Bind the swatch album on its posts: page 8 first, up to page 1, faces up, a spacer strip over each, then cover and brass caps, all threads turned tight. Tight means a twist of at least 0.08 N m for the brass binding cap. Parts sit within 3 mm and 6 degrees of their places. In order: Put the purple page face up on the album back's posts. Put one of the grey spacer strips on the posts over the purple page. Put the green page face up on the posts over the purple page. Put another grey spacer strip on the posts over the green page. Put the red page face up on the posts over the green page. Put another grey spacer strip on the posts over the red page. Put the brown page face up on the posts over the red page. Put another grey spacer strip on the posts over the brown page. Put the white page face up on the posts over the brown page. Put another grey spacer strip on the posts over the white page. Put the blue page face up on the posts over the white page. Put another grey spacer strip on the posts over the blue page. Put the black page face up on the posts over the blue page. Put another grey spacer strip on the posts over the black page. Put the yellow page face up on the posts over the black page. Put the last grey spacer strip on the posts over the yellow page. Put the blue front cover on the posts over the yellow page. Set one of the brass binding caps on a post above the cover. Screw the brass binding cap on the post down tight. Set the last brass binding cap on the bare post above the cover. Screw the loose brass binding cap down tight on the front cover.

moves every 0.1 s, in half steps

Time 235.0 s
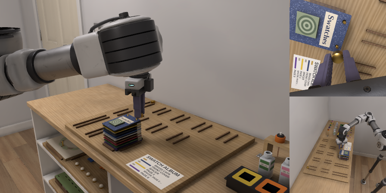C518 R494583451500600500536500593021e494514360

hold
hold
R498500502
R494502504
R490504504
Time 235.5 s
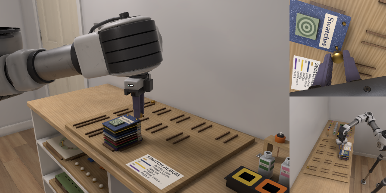C518 R493583451500600500536500593021e495515360

R490504504
R490504504
R490504506
R492506504
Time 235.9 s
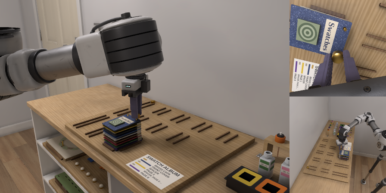C518 R491584452500600500536500593021e495515361

R498508502
R500510500
R500510500
R500508500
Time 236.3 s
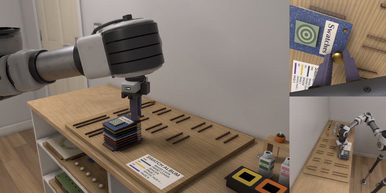C518 R491586452500600500536500593021e496516362

R500506500
R500504502
hold
hold
R500504500500548500500
